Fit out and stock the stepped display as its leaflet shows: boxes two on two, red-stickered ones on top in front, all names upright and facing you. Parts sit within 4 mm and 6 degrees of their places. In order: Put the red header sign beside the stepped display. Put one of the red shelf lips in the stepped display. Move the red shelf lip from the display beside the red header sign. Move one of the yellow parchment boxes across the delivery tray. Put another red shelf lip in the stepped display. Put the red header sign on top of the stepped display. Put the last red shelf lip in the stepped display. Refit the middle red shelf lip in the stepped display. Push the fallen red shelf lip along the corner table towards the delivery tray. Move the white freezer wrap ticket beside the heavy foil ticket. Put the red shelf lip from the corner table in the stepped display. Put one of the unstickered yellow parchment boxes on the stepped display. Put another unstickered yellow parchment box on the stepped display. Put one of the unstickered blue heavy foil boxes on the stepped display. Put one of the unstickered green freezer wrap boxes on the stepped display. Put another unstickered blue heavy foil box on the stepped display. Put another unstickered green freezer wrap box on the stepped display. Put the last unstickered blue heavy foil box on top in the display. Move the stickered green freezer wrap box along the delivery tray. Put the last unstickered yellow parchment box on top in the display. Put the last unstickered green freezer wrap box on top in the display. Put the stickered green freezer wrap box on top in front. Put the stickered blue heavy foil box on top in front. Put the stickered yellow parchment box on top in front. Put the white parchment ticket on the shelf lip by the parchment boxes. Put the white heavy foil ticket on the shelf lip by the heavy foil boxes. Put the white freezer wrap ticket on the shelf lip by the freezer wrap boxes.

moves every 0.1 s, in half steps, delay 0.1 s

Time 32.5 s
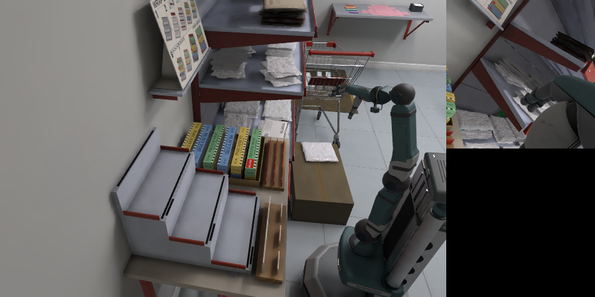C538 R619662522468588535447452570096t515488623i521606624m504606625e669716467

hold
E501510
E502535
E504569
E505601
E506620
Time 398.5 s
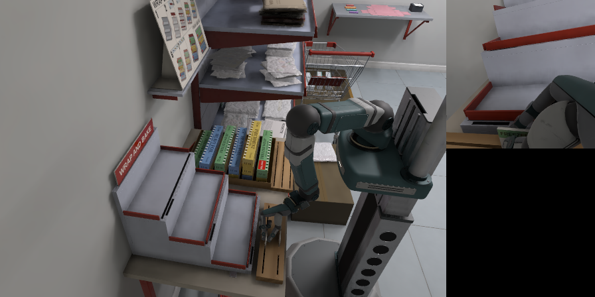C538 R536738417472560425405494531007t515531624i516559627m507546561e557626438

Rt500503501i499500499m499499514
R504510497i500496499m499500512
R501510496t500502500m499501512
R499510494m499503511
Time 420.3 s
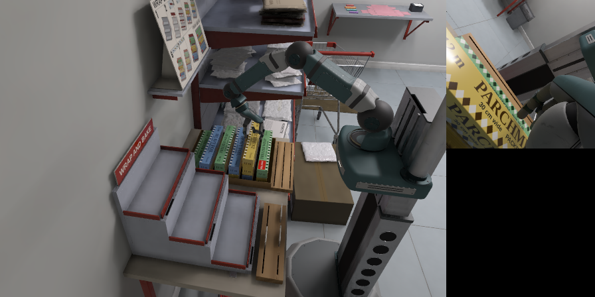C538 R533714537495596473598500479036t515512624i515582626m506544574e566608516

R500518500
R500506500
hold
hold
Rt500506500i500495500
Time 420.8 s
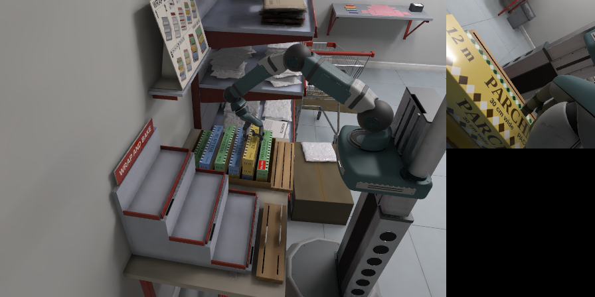C538 R533717537494596473598500479036t515512624i515582626m506544574e565609517

hold
Rt500505500i500495500
Rt500499500i500495500
Ri500494500
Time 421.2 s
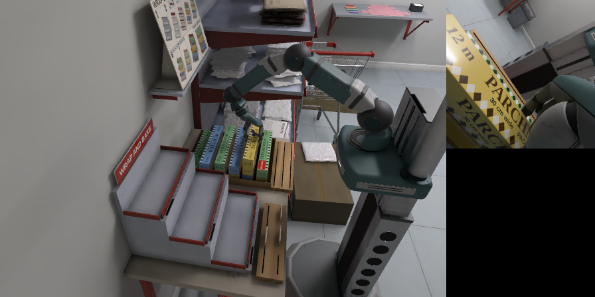C538 R533717537494596473598500479029t515516625i515576626m506544574e565609517

Rt500501500i500498500
Rt500508499i500495499m500500499
Rt501513498i501491498m500500497
R500496500t501515498i501488498
R500474500500498502500m500500497
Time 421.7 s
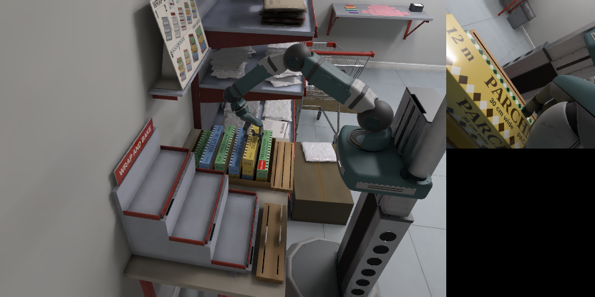C538 R533716537494596473598500479027t516517624i515574625m506544572e565609517

R495450497499496504500t500514498i501486497m500500497
R481428485496482513500m500500497
R464420472494468523500m500500497
R455430464493458530500
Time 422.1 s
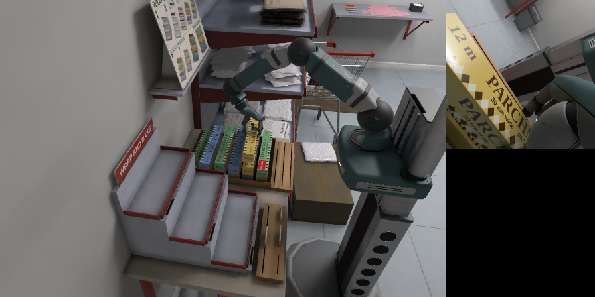C538 R529704534489595470599509491026t515518624i515574625m506544568e569599512

R451448458492454532500m500500497
R451462458492452532500
R451468458494450532500m500500497
R451472456496450531500
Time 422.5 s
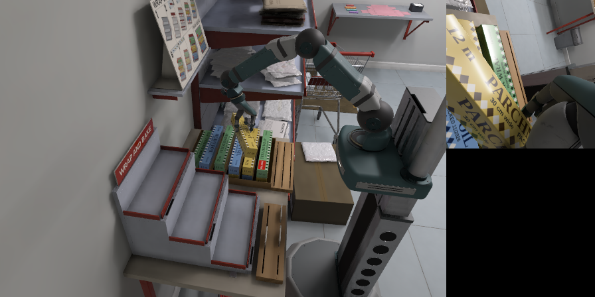C538 R518695525480589459592531523026t515518624i515574625m506544565e572591503

R453474454496450531500
R455474454497450529500
R457476455497448529500
R457476453499448529500
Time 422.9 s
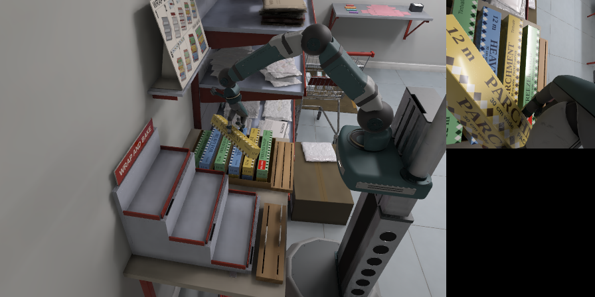C538 R508689514478583449569550552026t515518624i515574625m506544564e574586496

R458478451499448527500
R460478449501448526500
R460480449503446526500
R462480448503448526500
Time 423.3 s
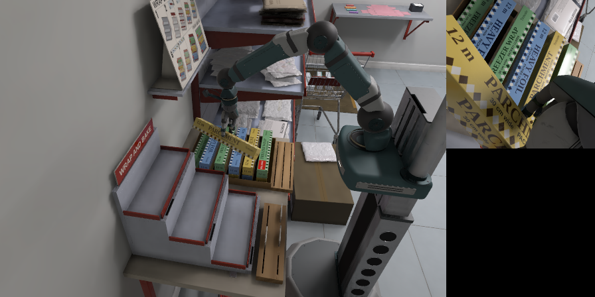C538 R499685503484580442534559573026t515518624i515574625m506544564e576582490

R462482448505446526500
R461482446507446525500
R463484444507448525500
R467484441509448525500
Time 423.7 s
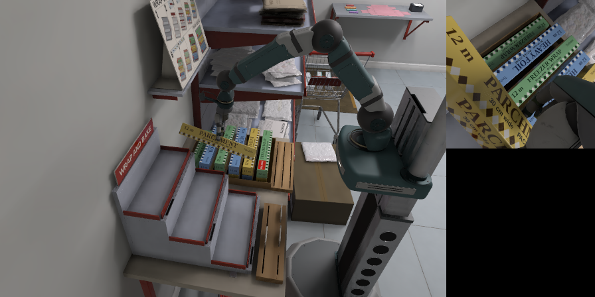C538 R492682492493581441493558581026t515518624i515574625m506544564e577580485

R467484441511448524500
R468484439511448524500
R470488438512448522500
R472488436515448524500
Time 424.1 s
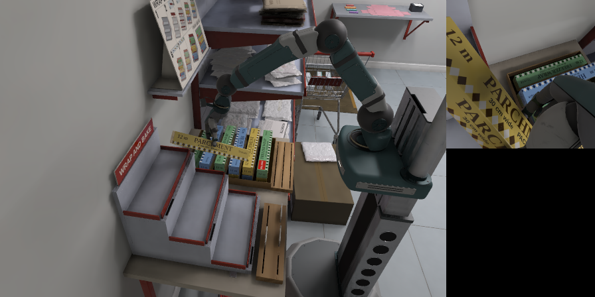C538 R485679480501585447454548575026t515518624i515574625m506544564e579578480

R472488436515448524500
R474490436517450523500
R474492436517450525500
R475494433517450525500
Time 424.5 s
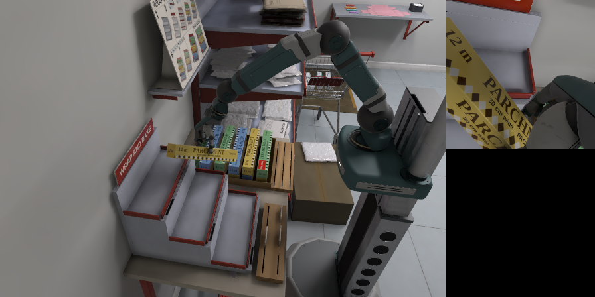C538 R480677467504591458422529556026t515518624i515574625m506544564e579578476

R479496433519452525500
R482504434519454525500
R484512436519456525500
R488526449516466519500
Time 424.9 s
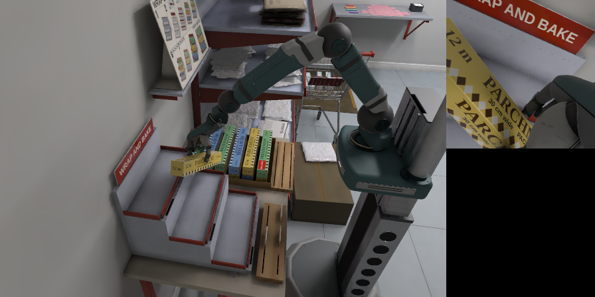C538 R475678455499596472404507528026t515518624i515574625m506544563e578579471

R493534465511478514500
R497524482505490507500
hold
hold
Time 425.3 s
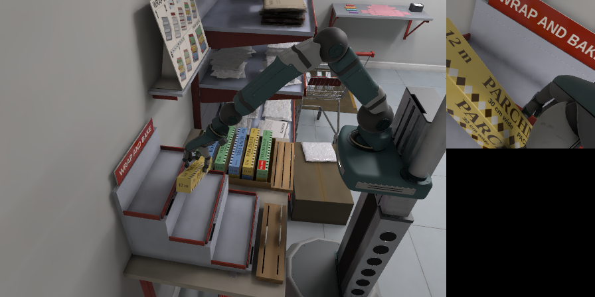C538 R474683450496597477402500518026t515518624i515574625m506544563e576581469

hold
R499518494500498500500
R496538491
R496548491
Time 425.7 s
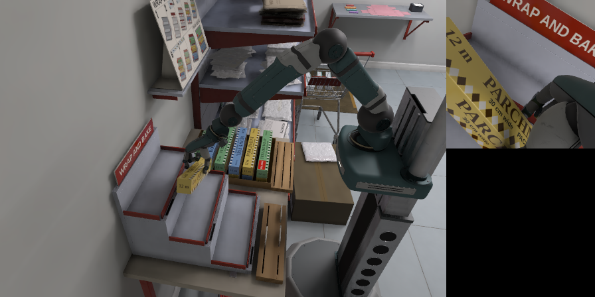C538 R474687449496597477402500518026t515518624i515574625m506544563e574583469

R497548493
R497548486498500500500
R496548476496502499500
R495554472494502501500
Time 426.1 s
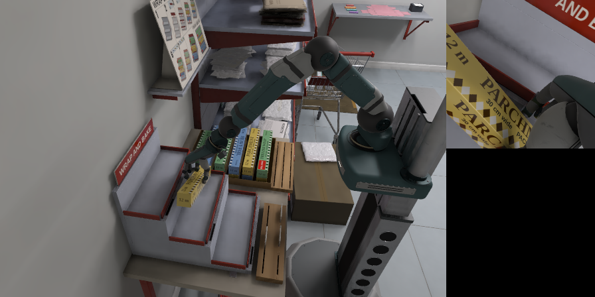C538 R473697446497597476402501518026t515518624i515574625m506544563e569588467

R498560476494502501500
R499556482494502501500
R495548487
R496526491
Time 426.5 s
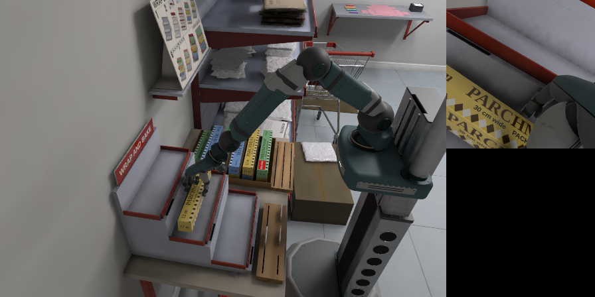C538 R472709442495596473402501519027t514517624i515573625m506544563e563595465

hold
hold
hold
R502500498t501507499i501494499
R504500497t501500500i500499500
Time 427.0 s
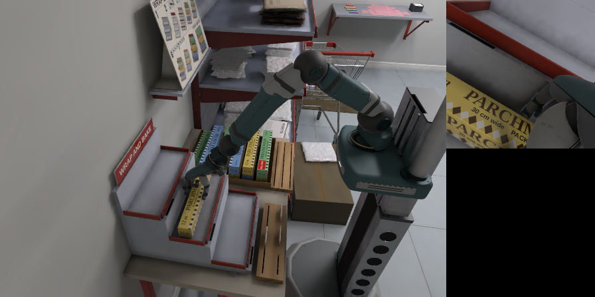C538 R472710442495596472402500519027t514517624i515573625m506544563e563595464

Rt500498500i500502500
R502496498498500502500t500496500i500504500
R504492499498500511500t500496500i500504500
R507488503498498521500t500497500
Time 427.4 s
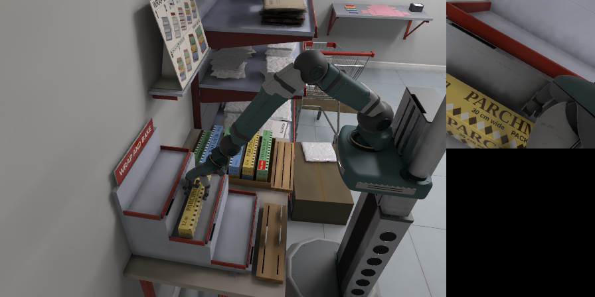C538 R473709442492596472402498519033t514513624i515577625m506544563e563595464

R509486506498496533500t501500500i500503500m500500502
R510488508498496543500m500499506
R514490508499496549500t500502500m500500506
R515494505499496549500t500502500m500500506
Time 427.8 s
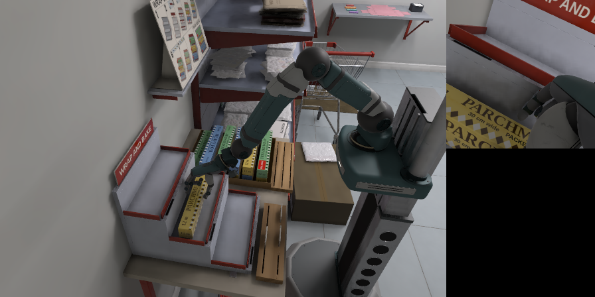C538 R474706443467590470406471517034t515513624i515580625m506543569e564594465

R515494505501496547500t500501500m500500505
R511496506500498541500
R499498506501500524500m500500502
R486500503500500510500
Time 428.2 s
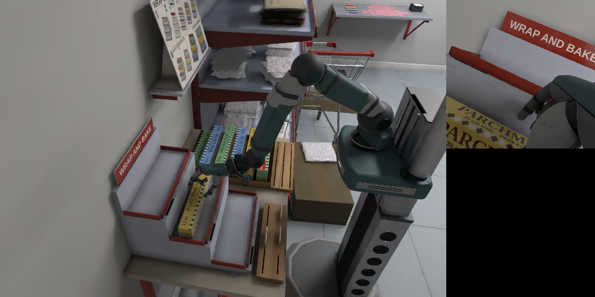C538 R475704444445578470417447515033t515513624i515580625m506543573e561598465

R486502501
hold
R499500496
R502500491498498500500t500501500
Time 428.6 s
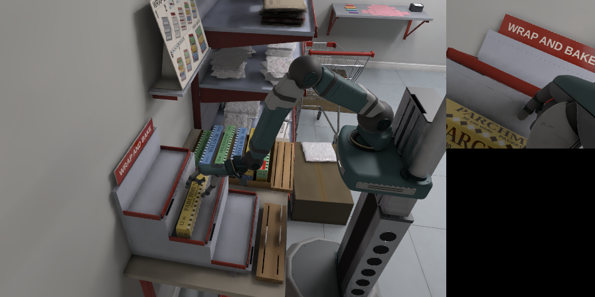C538 R473705444444577470417446515033t515513624i515580625m506543574e560600464

R500500478496498501500
R494502469494496501500
R490500478
R486500492
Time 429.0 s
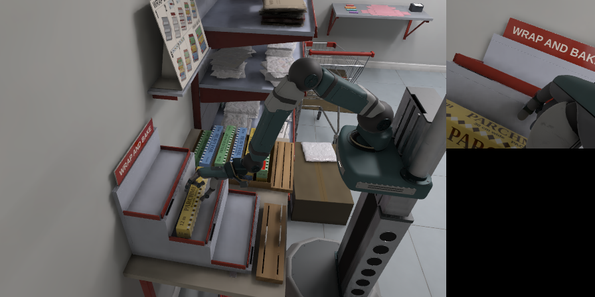C538 R472705439444576467417446515033t515514624i515580625m506543574e559601462

R488498500
R492500501
hold
hold
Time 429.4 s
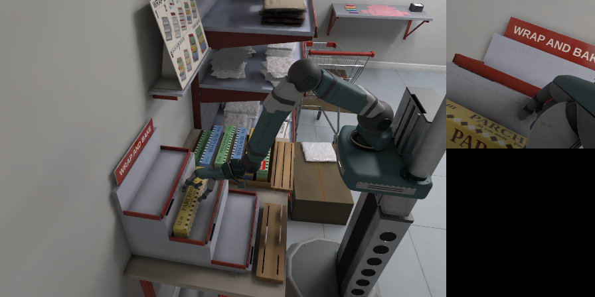C538 R470705439444576467417446515033t515514624i515580625m506543574e559601462

R500498502500500500500
hold
R502496502
R509478502t501500500
R518458509502500500500
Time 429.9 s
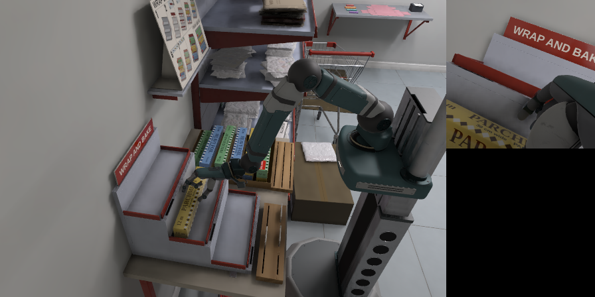C538 R471704439444576467417446515033t515514624i515580625m506543574e560600463

R528452540507504495500
R534456571515508491500t499500500
R534470595518510488500t499500500
R532484604522510488500
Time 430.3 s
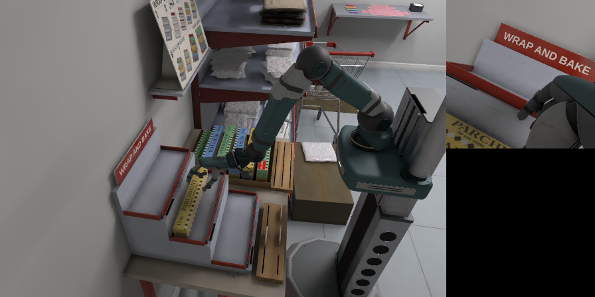C538 R476695450446580474416448514033t515514624i515580625m506543574e568588469

R533494608522510486500
R535498609521512484500
R539502609521510482500
R543504608521510482500
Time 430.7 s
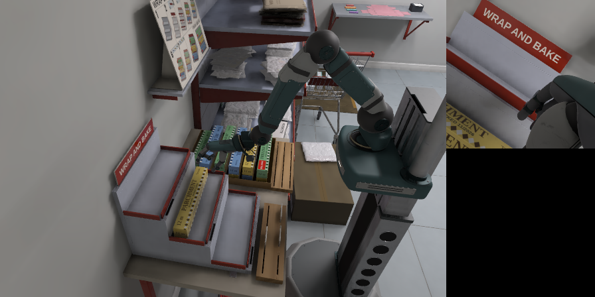C538 R484694472453588491412454514033t515514624i515580625m506543574e574582477

R547506607521510482500
R551506606519510480500
R554508604518510478500
R558508601516508479500
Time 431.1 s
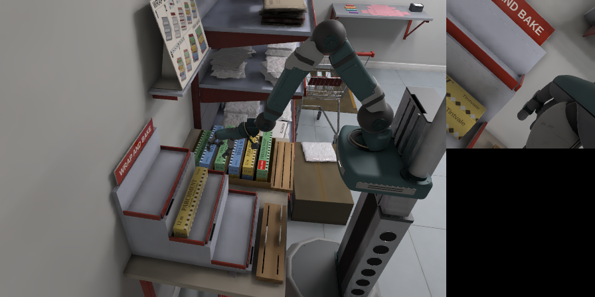C538 R494695493465594506408465514033t515514624i515580625m506543574e580578485

R561510598516508479500
R565512596516506479500
R568514593514506477500
R574518590512506475500
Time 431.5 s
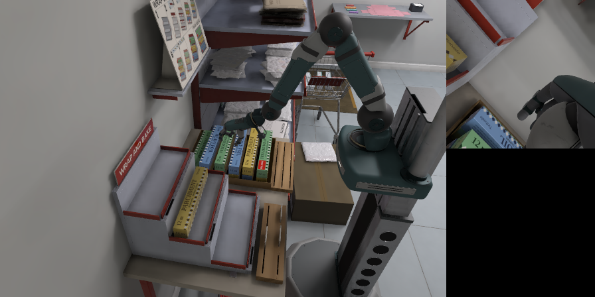C538 R507698513480596518404477515033t515514624i515580625m506543574e586575491

R577522585510506476500
R578526581510506476500
R575540571508504478500
R566554559506502480500
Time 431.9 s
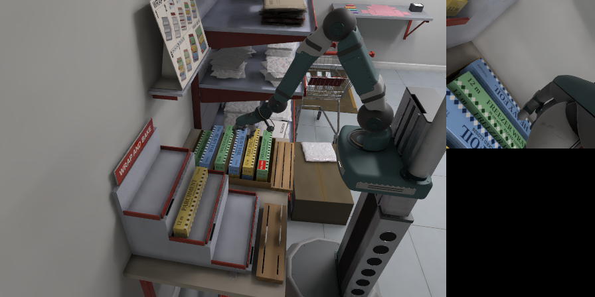C538 R523703529497597525402492518033t515514624i515580625m506543574e589575498

R546556540504502487500
R524550522503502493500
R510530510
hold
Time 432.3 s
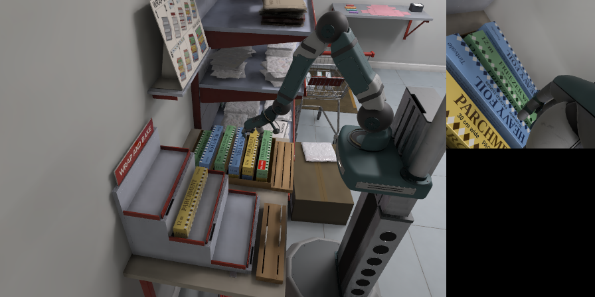C538 R532714536505596527402500519033t515514624i515580625m506543574e584580504

hold
hold
R500516500500500498500
R500532500
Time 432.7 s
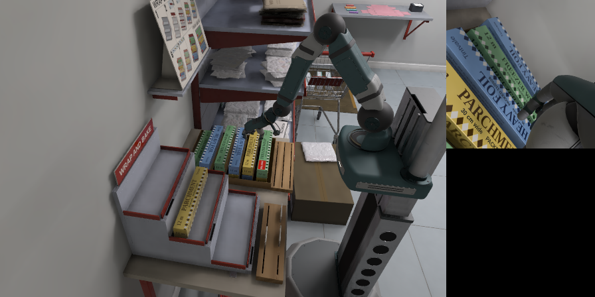C538 R532714537505596528402500519033t515514624i515580625m506543574e584581505

R500544500
R500544500
R500538500
R502526500
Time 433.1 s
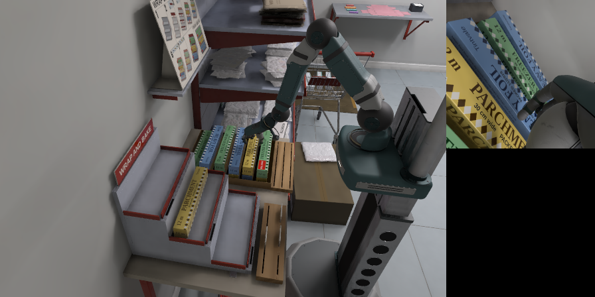C538 R532723537506596527402501519033t515514624i515580625m506543574e578587508

R512514498
R520506496
R510500498
R496500501i501499500
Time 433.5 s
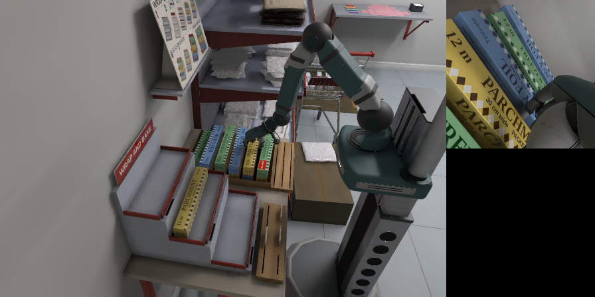C538 R534726536506596528402500520033t515514624i515581625m506543574e577588509

R494510501
R498518500
R500514500
hold
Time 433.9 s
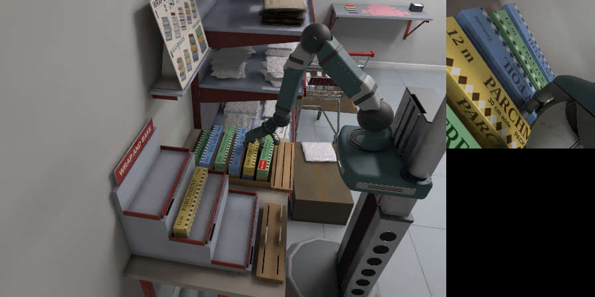C538 R533728536506596528402501519032t515514624i515580625m506543574e576590510

hold
Rt501499500
Rt501505500i500495500
hold
Ri499495500
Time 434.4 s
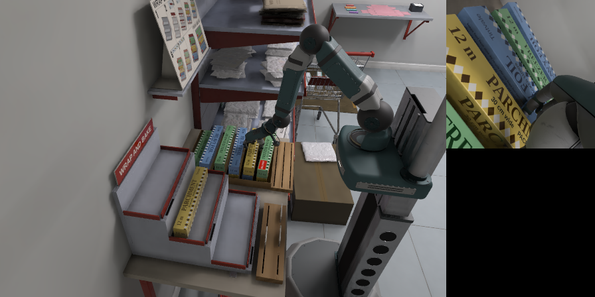C538 R533728536506596528402501519028t515517625i515577626m506543574e575590510

Rt500501500i500499500
Rt500505499i500494499m500500499
Rt500510498i501489498m500500497
R500496500t501513498i502486498
R500476500m500500497
R500450498t500513498i501486498m500500497
R498422488t501514498m500500497
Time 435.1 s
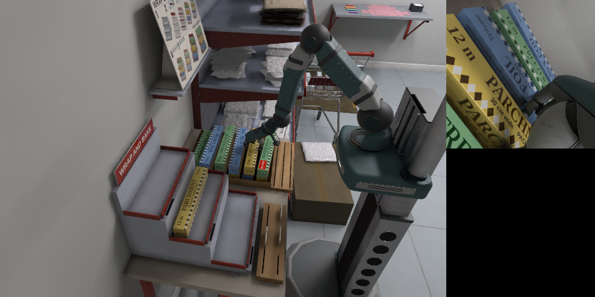C538 R533725536506596528402501519026t515518624i516575626m506544570e578587508

R494402477498498500500m500500497
R487394464496496501500
R483398452494494501500m500500497
R477404443492494501500
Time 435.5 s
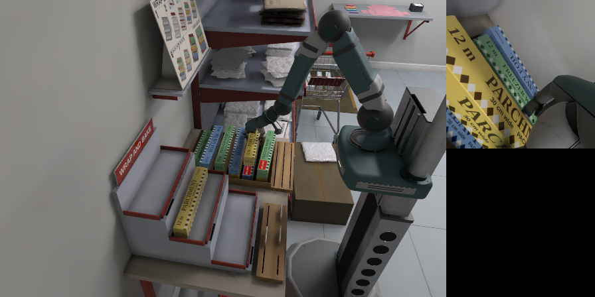C538 R532706531504596526401500517025t515519624i515575626m506544567e592572496

R469410435491494504500m500500497
R460418428489496506500
R451428422487496507500
R444442417485498507500t500513497m500502499
